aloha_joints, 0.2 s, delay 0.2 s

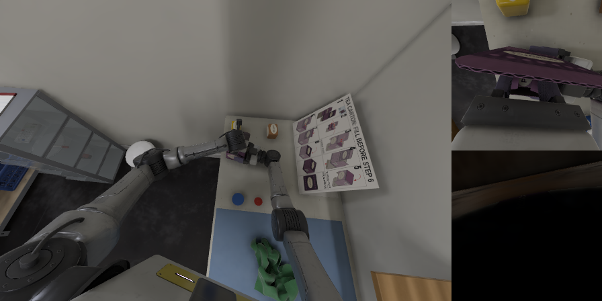R joints 32 -6 -17 37 93 -74 70, 541 61 45, -3 99 -12, -100 -3 0, 85. L joints 40 20 -61 91 27 -85 58, 542 74 94, 35 1 -94, 3 -100 0, 46. Torso joints 433. Head 20 66. Camera 216 20 779, 38 14 -92, 34 -94 0
[0.706, 0.342, -1.073, 1.591, 0.470, -1.484, 1.019, 0.49, 0.559, -0.102, -0.292, 0.638, 1.623, -1.297, 1.221, 0.90, 0.433, 0.343, 1.157]

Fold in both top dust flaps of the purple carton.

[0.725, 0.352, -1.053, 1.645, 0.493, -1.541, 1.023, 0.49, 0.556, -0.101, -0.293, 0.639, 1.621, -1.295, 1.215, 0.87, 0.433, 0.343, 1.157]
